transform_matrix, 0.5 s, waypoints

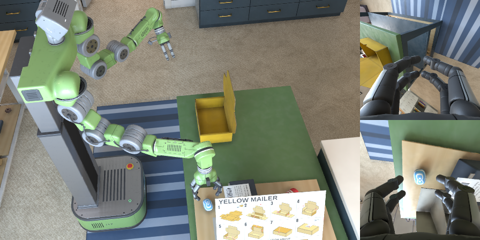R 580 -457 899, 3 -20 -98, 99 15 0, 68, tips 19 -42 147, 18 42 147, -18 42 146, -18 -42 147. L 484 429 913, 28 -50 -82, -4 85 -53, 4, tips 18 14 143, 18 -6 144, -18 -8 143, -18 10 143. Base. Camera 472 -1213 2350, 1 63 -78, 100 -8 -5
right matrix: -0.146 0.989 0.030 0.580 0.968 0.149 -0.202 -0.457 -0.204 0.000 -0.979 0.899; gripper: 0.068; thumb: 0.019 -0.042 0.147; index: 0.018 0.042 0.147; middle: -0.018 0.042 0.146; ring: -0.018 -0.042 0.147
left matrix: -0.958 -0.038 0.284 0.484 -0.182 0.846 -0.500 0.429 -0.221 -0.531 -0.818 0.913; gripper: 0.004; thumb: 0.018 0.014 0.143; index: 0.018 -0.006 0.144; middle: -0.018 -0.008 0.143; ring: -0.018 0.010 0.143
base: 0.000 0.000 0.000

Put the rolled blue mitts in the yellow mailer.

right matrix: -0.172 0.985 0.035 0.582 0.964 0.175 -0.201 -0.476 -0.204 -0.001 -0.979 0.831; middle: -0.018 0.042 0.147
left matrix: -0.958 -0.038 0.284 0.484 -0.183 0.846 -0.501 0.428 -0.221 -0.532 -0.817 0.914; gripper: 0.038; thumb: 0.018 0.026 0.146; index: 0.018 -0.027 0.146; middle: -0.018 -0.027 0.147; ring: -0.018 0.026 0.146
base: 0.000 0.000 0.001
